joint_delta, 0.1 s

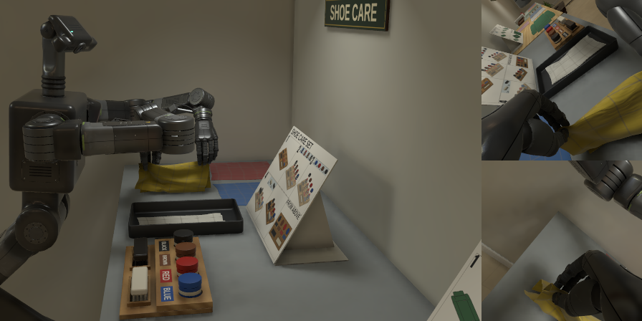R joints 95 -2 -90 107 76 -53 23, 268 213 102, 0 3 -100, -2 100 3, 0, tips 15 40 125, 21 56 126, 4 54 125, -13 49 121, -27 51 110. L joints 77 56 -63 98 111 -78 -50, 457 212 113, 0 -2 -100, -2 100 -2, 0, tips 14 -46 122, 21 -58 125, 4 -59 124, -12 -53 122, -27 -55 109. Torso joints 237. Base. Camera 327 -1640 602, 14 96 -25, 99 -14 0

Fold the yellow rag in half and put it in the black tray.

R472526493527472496500500t500502499i500499499m500500500r500500500l500500500 L487487491509482524509500t502494497i500508497m500502499r500500500l500500500 B500500500
